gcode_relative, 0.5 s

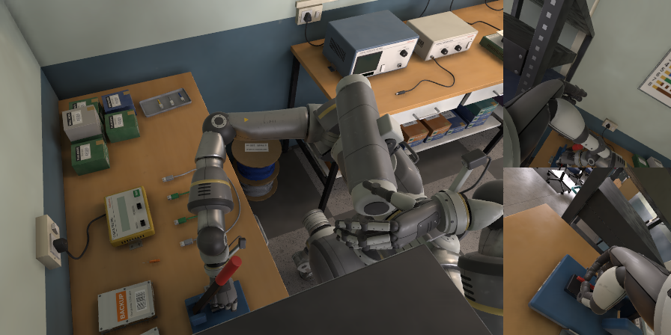R 636 83 43, 3 0 -100, 3 100 0, 0, tips 15 31 90, 16 45 91, 6 37 55, -8 33 50, -18 34 45. L 437 167 546, 54 -79 -30, -83 -55 -7, 81, tips 13 10 103, 18 -89 104, 3 -89 105, -11 -90 102, -24 -88 86. Camera 690 371 1004, -22 -57 -79, -93 36 1

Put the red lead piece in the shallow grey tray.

T1 G91 G1 X-23.4 Y-40.8 Z12.3 A0.0 B0.0 C-0.5 S0.0
T1 M100 (middle) 0.1 1.1 -2.1
T1 M100 (ring) 0.1 1.9 -2.1
T1 M100 (little) -0.2 0.8 -1.1
